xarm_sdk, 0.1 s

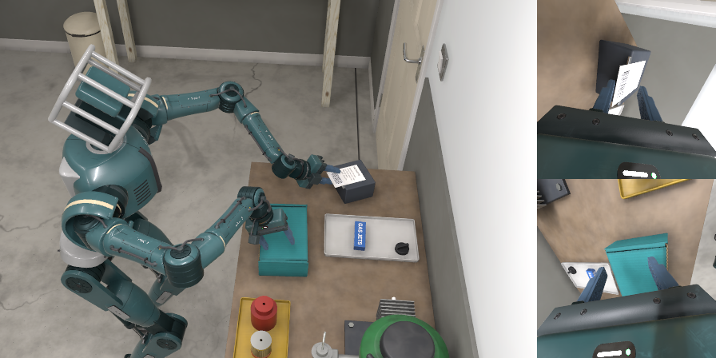R 525 -101 153, 37 2 -93, -93 -5 -37, 72. L 685 246 92, 79 36 -50, 45 21 87, 40. Base. Camera 577 -1166 1547, -5 69 -73, 100 9 1
right.set_servo_cartesian([524.8, -101.1, 153.2, -158.2, 0.0, -87.0])
right.set_gripper_position(556)
left.set_servo_cartesian([685.0, 245.7, 92.1, 119.9, 0.1, 114.3])
left.set_gripper_position(312)
base.move(0.0, 0.0, 0.0)

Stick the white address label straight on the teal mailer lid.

left.set_servo_cartesian([684.8, 245.4, 92.0, 119.7, -0.1, 114.3])
left.set_gripper_position(300)
base.move(-0.1, 0.1, 0.0)
